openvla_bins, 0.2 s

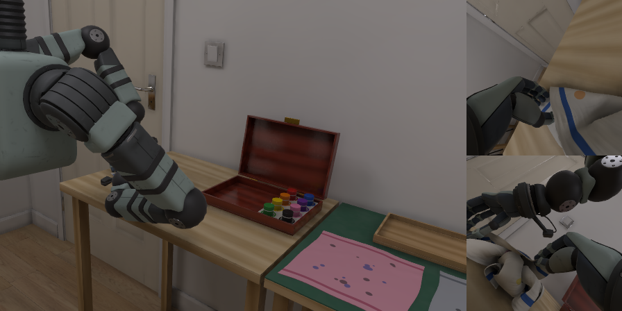R -258 30 1168, 10 31 95, 17 -94 29, 0, tips 12 35 104, 18 40 105, 3 40 106, -10 38 102. L -379 53 1264, -8 95 30, 59 29 -76, 30, tips 12 -18 104, 18 -61 105, 4 -61 105, -10 -62 102. Base. Camera 470, 8 -95 -30

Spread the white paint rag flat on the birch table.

128 128 128 128 128 128 0 128 128 128 128 128 128 128 128 128 128 128 128 128 129 129 128 128 128 96 128 128 128 128 128 128 128 128 128 128 128 128 128 128 128
